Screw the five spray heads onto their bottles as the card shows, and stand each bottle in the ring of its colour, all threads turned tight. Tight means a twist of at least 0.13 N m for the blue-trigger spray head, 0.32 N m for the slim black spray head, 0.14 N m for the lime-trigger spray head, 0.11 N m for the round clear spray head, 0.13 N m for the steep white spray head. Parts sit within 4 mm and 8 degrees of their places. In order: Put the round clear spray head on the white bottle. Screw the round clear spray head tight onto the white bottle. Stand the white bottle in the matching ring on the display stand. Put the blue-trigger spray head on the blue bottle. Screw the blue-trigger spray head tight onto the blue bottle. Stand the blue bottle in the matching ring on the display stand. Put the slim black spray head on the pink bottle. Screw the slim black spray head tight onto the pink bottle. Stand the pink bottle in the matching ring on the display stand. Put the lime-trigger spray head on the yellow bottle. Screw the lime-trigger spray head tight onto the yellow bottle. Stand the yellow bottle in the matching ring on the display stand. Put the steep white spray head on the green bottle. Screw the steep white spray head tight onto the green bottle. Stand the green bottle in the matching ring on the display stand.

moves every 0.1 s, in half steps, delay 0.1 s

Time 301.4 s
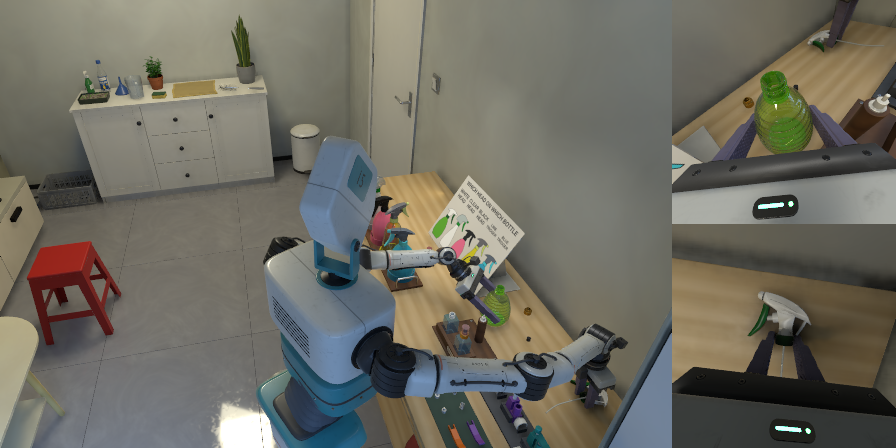C535 R671809466514599503521500402035e601726423 L631798544570560462452500412091e510752558

R500500500500500500495
L500500500500500500495
R500500500500500500495 L500500500500500500504
R500500500500500500504
L500500500500500500504
hold
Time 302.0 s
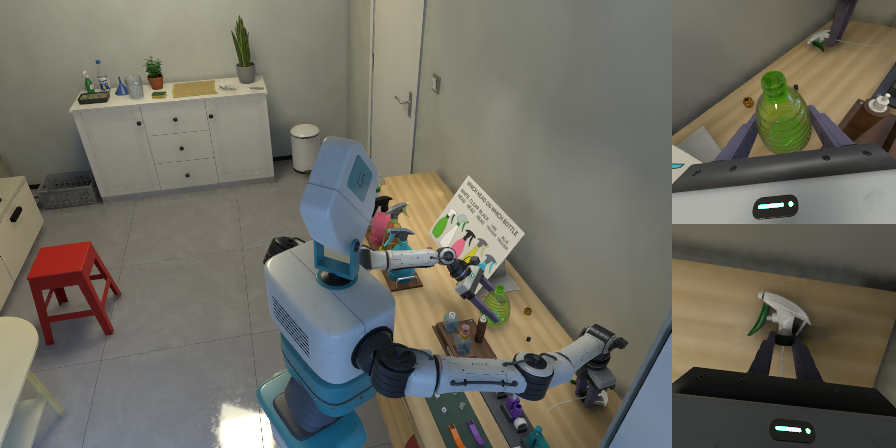C535 R671809466514599503521500402031e601726424 L631798544570560462452500412086e510752558

hold
R500468500 L500468500500500500504
R498434501 L497436499
R488412507504498501500 L492412496500498500500
R474410516511494500500 L487406494500494500500
